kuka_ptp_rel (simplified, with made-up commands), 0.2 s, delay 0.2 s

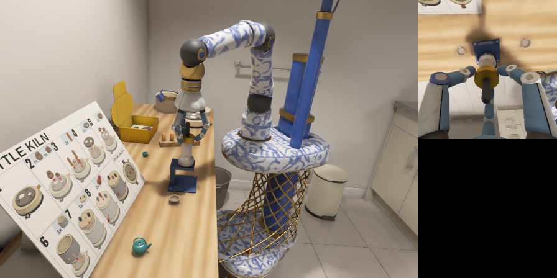R joints -52 29 -30 79 14 75 171, 491 272 1026, 1 0 -100, -86 -51 -1, 45, tips 0 -33 146, 27 13 147, -22 19 146. Torso joints 485. Base. Camera 759 1017 1368, -38 -83 -40, -92 38 8

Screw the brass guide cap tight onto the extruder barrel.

PTP_REL {A1 0.07, A2 -0.28, A3 -0.11, A4 -1.35, A5 -0.18, A6 1.56, A7 0.21}
GRIP(61.0)
SET_thumb({thumb_x 0.0, thumb_y -4.8, thumb_z 0.0})
SET_index({index_x 3.9, index_y 3.2, index_z 0.0})
SET_middle({middle_x -5.9, middle_y 1.7, middle_z 0.0})
